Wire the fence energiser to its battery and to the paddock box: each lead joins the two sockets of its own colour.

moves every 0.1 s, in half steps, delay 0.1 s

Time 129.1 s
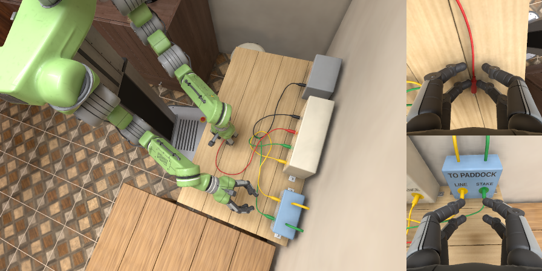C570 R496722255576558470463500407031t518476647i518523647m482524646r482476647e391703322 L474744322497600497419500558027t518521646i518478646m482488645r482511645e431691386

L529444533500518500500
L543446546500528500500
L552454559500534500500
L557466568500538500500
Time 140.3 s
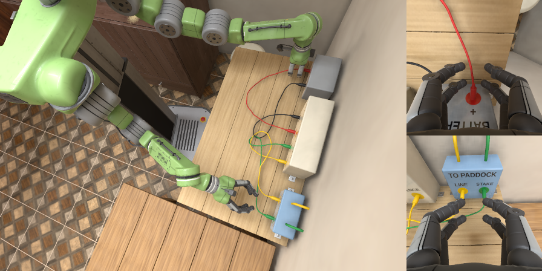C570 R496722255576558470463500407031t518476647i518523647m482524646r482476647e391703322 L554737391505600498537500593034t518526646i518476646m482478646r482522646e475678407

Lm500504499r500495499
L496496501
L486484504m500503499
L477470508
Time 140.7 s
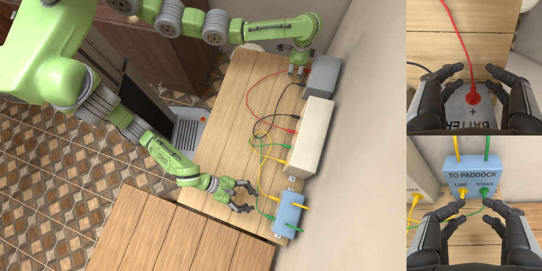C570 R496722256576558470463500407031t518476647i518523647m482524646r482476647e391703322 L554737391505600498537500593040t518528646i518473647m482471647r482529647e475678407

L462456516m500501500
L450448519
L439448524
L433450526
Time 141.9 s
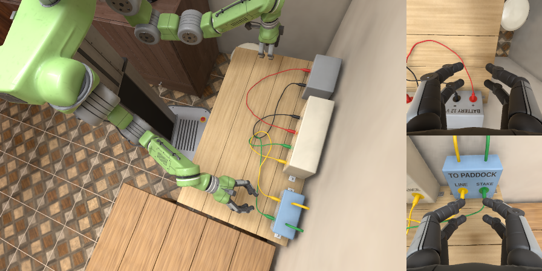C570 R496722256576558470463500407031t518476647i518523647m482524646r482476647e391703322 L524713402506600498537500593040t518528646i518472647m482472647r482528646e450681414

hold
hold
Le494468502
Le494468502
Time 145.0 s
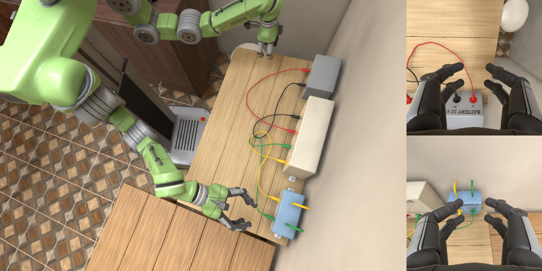C570 R494685246576558470463500407040t518472647i518528647m482528647r482472647e402691311 L523713402505600498537500593040t518528646i518472647m482472647r482528646e450680414

done
